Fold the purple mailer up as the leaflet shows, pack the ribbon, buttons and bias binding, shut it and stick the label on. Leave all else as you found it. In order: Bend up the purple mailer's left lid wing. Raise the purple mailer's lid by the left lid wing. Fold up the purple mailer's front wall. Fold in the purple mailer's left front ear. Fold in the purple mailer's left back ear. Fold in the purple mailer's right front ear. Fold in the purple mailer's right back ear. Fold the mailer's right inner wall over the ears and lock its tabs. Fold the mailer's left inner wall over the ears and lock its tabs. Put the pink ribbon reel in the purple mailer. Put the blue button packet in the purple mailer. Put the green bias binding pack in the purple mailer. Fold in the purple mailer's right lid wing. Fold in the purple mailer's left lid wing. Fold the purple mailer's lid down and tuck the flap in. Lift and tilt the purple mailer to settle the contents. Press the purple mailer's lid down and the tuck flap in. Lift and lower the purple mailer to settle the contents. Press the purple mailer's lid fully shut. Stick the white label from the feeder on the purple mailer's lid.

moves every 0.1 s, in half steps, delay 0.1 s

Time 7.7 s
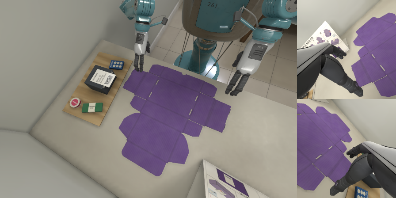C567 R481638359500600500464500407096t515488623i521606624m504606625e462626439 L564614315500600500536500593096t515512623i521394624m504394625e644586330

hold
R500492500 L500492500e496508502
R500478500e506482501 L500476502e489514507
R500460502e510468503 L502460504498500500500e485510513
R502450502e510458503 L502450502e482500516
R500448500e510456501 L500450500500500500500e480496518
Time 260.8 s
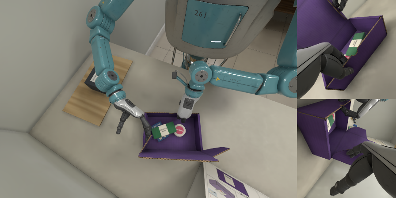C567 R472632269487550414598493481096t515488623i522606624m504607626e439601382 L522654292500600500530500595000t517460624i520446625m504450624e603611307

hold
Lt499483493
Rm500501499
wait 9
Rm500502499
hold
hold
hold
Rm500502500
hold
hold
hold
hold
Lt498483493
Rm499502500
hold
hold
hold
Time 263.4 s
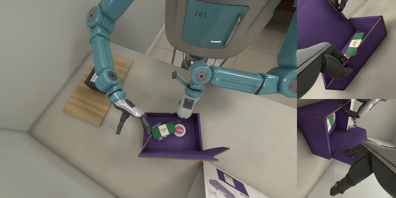C567 R472632269487550414598493481096t515488623i522606624m504606625e439601382 L522654293499600500530500595000t516460624i520446625m504449624e603611307

hold
hold
Rm500501500 Lm500503498
hold
hold
L502506502
hold
hold
hold
hold
Rm500501499
hold
hold
hold
hold
hold
hold
hold
Lt497483493m500503499
hold
Rm499501500
hold
hold
hold
Rm500501500
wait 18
Rm500501500
hold
Lt496484494i500514494
hold
hold
L502506502500502498500t496483493i498512495m501502500
hold
hold
Li499514494m500503499
hold
hold
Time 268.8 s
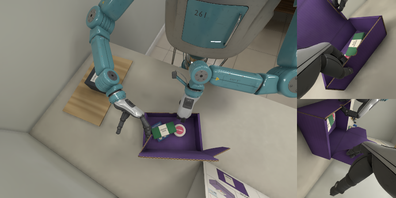C567 R472632269487550414598493481096t515488623i522606624m504606625e439601382 L522654293500600500531500595000t515460624i521446625m504449625e603611307

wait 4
L502508502t497480491i499516493m500504498
L502510502t499473487i498521490m501507497
L502516502t499472486i498521489m501507496
L502520502
L502522502
L502526502t503471486i498520491m500509495
hold
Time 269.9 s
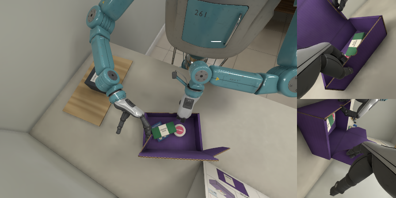C567 R472632269487550414598493481096t515488623i522606624m504606626e439601382 L522655292499600499531501595000t516460624i521447625m505450624e603611307

hold
hold
R499500492500488500500
R501496486500474500500
R505494484500468500500
R507494485500470500500
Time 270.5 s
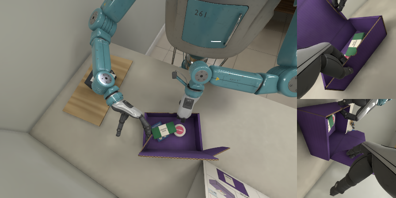C567 R473631267500550413600493496096t515488623i522606624m504605626e442603378 L522654292499600499531501595000t516460624i520447625m504450624e603611307

R512496481500476500500m500503499
R518500476500486500500
R523504468m500504499
R521508464e520494464
R518510460m500504499
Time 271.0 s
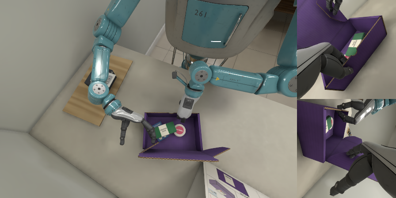C567 R478631261511549414599493509096t515488623i522606624m504606625e447602368 L522654292499600499531501595000t516460624i520447625m504450624e603611307

R512508461
R508506475
Rm500501500
R498504496
Rm499500501
hold
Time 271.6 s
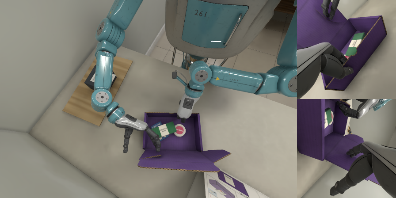C567 R480632256511549414599493508096t515488623i522606624m505609624e451602363 L522654292499600499531501595000t516460624i520447625m504450624e603611307

Rm499499501
Rm500499501
Rm500498501
hold
Rm500498500
Rm500497500
hold
hold
hold
hold
Rm500497500
Rm500497501
hold
hold
hold
hold
hold
hold
hold
Rm499499500
hold
hold
hold
hold
hold
hold
hold
Rm500499500
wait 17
Rm499499501
hold
hold
hold
R498498502t500502501i499498501 Lt503472487i499519491
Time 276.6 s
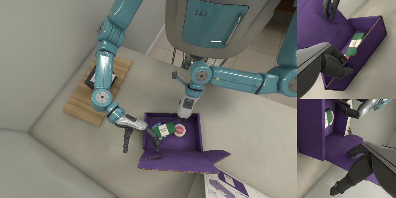C567 R480632256511549414599493508096t515488623i522606624m504606626e451602363 L522654292499600499531501595000t516460624i520447625m504450624e603611307

R499480536t500512501i499490501m500494499 L502518502t501486495i500509496m500504498
R501462572t500517501i500485501m500489499 L502514502t499500500i499500500m500499500
R502458587504506496500m500489500 L502512504t499501500i499499500
R504464583509512493500t500512500i500490499m500488500e442472581 L502504502t500501500i499498500m500498500e500496496
R506480565513520489500t500512500i500489500m500488500 L506464503498502498500t500502500i500499500m500498500e499482486
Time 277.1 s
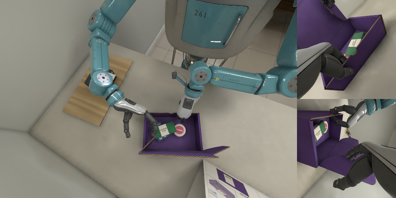C567 R480624273507552415600491503072t515505624i521590625m504594625e438599380 L522655293500600500531500595000t516462624i520444625m504449625e603611307

R504494545515526485500t500513500i500487500m500488500 L510422501496506498500t500503500i500497500m500497500e502470476
R503502530518530484500t500512500i500487500m500488500 L524422502488514495500t499510499i500491499m500488500e516468475
R504506524520530484500t500510500i500488500m500488500 L540446504481524492500t499515500i501486500m500484501e536472477
R504506522520530484500t500509500i500495500m500488500 L548468505477528490500t499518500i501483500m500480501e548476480
R504510520520530484500t500502500i500495500m500495500 L548482503477528490500t500519500i501482500m500485500
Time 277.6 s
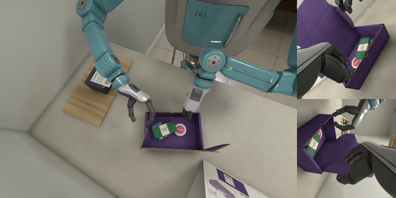C567 R481624282493565424594480474037t515521624i521572625m504575625e432591388 L530639293504599486546510588029t515476624i521431625m504432625e609604301

R502510518518530484500t500502500i500497500m500495500 L548488503477528490500t500519500i500482500m500483500
R502510516518530484500t501500500i500498500m500499500 L548490505477528490500t500519500i500481500m500481500
R503510514520530484500t501511498i500493499m500495499 L550490505477528490500t500517500i500482500m500479500
R503510512520530484500t501500500i500499500m500499500 L550490505477528490500t501515500i500482499m500479500
R505508513518530484500t501510498i500493499m500496499 L548490503477528490500t500514499i500486499m500483500
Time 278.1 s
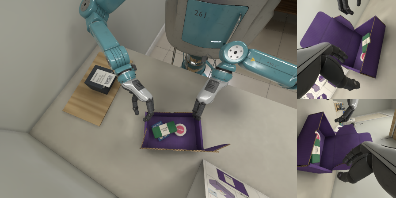C567 R481627287485578439580473446025t516528623i521566625m504569625e434597391 L543636293506593463568523569084t515503624i521403625m504404626e625599299

R507508513517532486500t499497501i500503501m500500501 L548492501479528490500t500510499i500492499
R511508511517530486500 L547492494479528490500e570466505
R513510509520530484500t499495501 L544492484477528490500e570460509
R515510507520530484500i500501500 L537496469477528490500e571460513
R518508506517530486500 L534498455477528490500
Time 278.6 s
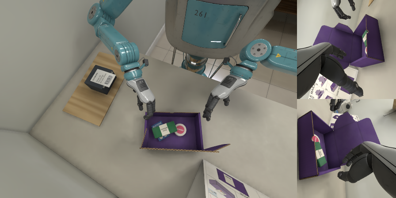C567 R484629291483589458557474422029t515525624i521569626m504569626e439604389 L555633289502582443586528543096t515512623i521395624m504393626e644590301

R520508504517530486500 L532498443477528490500
R524508504517530486500 L528498436477528490500
R526508502519530486500 L526500434477530492500
R528508501519530486500 L526500434477530492500
R528508499517530486500 L528498432477528492500
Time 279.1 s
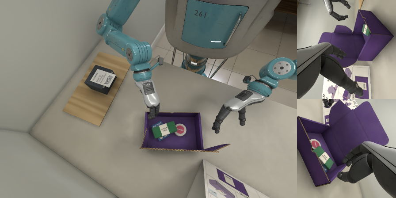C567 R490632292487597479529483406029t515525624i521568626m504569626e447610380 L562632272491568427596526512096t515512623i521395624m504393626e659580307

R528510499517530486500 L528498432477528490500
R528512501518530484500 L527498432477528490500
R528516501518528484500 L527498432477528492500
R524536500515526487500 L526500434479530492500
R518552500513522491500 L526500438479528490500m500501500
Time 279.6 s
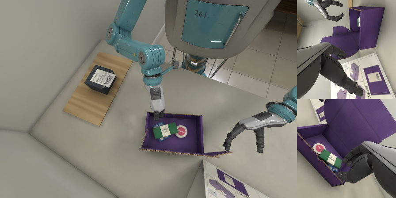C567 R498637293497600496501496400029t515525624i521568626m504569626e457615373 L569631253475552418597517481096t515512623i521395624m504393626e665578312

R512538501509512495500 L518502461487516493500
R504514500
hold
hold
hold
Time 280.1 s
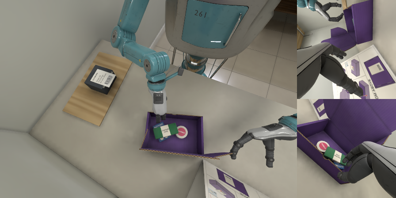C567 R499642293500600500496500400029t515525624i521568626m504569626e459617373 L571631248471548417596513474096t515512623i521395624m504394626e665581313

L500500500
R504510500500502500500t500505500i500494500m500494499 L501500492500504500500
R510530499500506500500 L500502480500508502500
R514544499500508500500i500494500m500494500 L501504470502510502500
R516548498498510498500t500504500i500494500m500495500 L505504466502510500500
R512538499t500504500i500494500m500495500 L502500474500508500500e487534505
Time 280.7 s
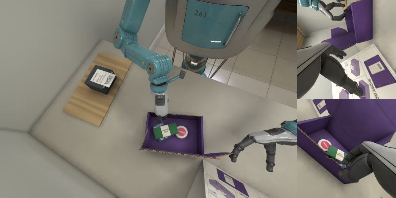C567 R502649293500600500491500400019t515529624i521562626m504563625e463621375 L571631243466548419594514468096t515512623i521395624m504394626e663587314

R506518501500504500500i500494500m500495500 L501500488e493522505
R502504500t500504500i500494500m500495500 Le498508502
Rt500504500i500494500m500495500 L500500500
Rt500504500i500494500m500495500
Rt500504500i500498499m500495500
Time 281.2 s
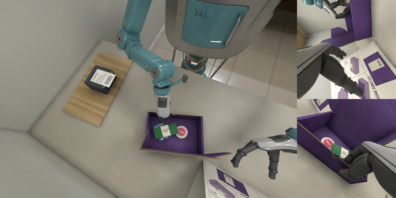C567 R503652293500600500488500401005t515535624i521555626m504556625e464622375 L571631241464548420593514466096t515512623i521395624m504394626e663590315

Rt500504500i500499499m500495500
Rt500504500i500500499
Rt501507498i499493498m500498499
Rt502519492i498486494m501495496
R500504500t504529486i498479490m501491494 L496500502
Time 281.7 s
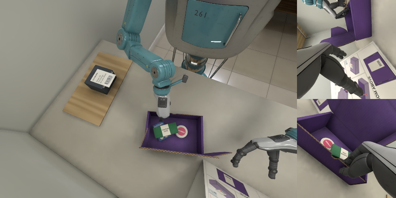C567 R503652293500600500488500401000t515537624i520551626m504551625e464622375 L571631241464548420593514466096t515512623i521395624m504394626e663590315

R500510500t504531484i498477488 L487500505
R500512500m500491495 L479500506
R500516500t504530485 L477500506
R500518500i497478489 L484500504
R500518502m501492496
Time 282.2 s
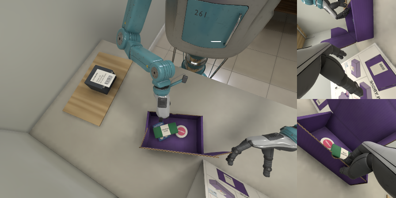C567 R503653293500600499488499401000t515538624i521549625m504550624e464622375 L567631243464548420593514466096t515512623i521395624m504394626e661589313

L498502500
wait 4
L498502496
hold
hold
hold
